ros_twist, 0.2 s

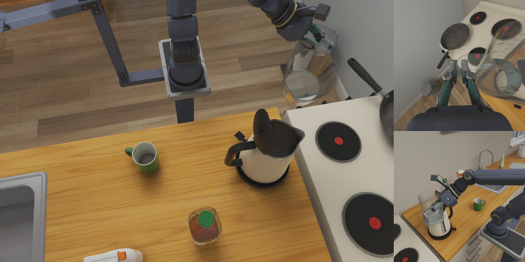R 294 330 372, 36 76 -53, 73 -59 -35, 9. Camera 712 -79 921, -42 8 -91, 19 98 0

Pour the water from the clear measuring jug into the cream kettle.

twist: {linear: {x: -0.078, y: 0.024, z: -0.125}, angular: {x: 0.32, y: 0.39, z: 0.18}}
gripper: {position: 0.000}
